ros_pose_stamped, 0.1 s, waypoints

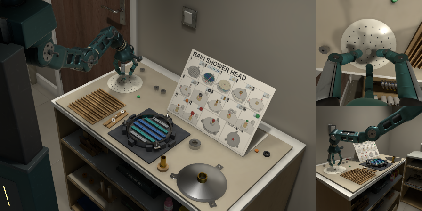R 676 -14 66, 0 0 -100, -75 66 0, 39, tips 0 -28 152, 24 14 153, -24 14 153. Base. Camera -820 -784 1171, 74 29 -61, 39 -92 3
pose: {position: {x: 0.6765, y: -0.0140, z: 0.0664}, orientation: {x: -0.411, y: 0.912, z: -0.001, w: 0.000}}
gripper: {position: 0.0390}
thumb: {thumb_x: 0.0000, thumb_y: -0.0278, thumb_z: 0.1522}
index: {index_x: 0.0241, index_y: 0.0139, index_z: 0.1527}
middle: {middle_x: -0.0241, middle_y: 0.0139, middle_z: 0.1527}
base: {forward: 0.0000, left: 0.0000, turn_left: 0.000}

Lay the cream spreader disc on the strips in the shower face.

pose: {position: {x: 0.6765, y: -0.0140, z: 0.0464}, orientation: {x: -0.412, y: 0.911, z: -0.001, w: 0.002}}
gripper: {position: 0.0389}
thumb: {thumb_x: 0.0000, thumb_y: -0.0273, thumb_z: 0.1530}
index: {index_x: 0.0241, index_y: 0.0141, index_z: 0.1527}
middle: {middle_x: -0.0244, middle_y: 0.0136, middle_z: 0.1527}
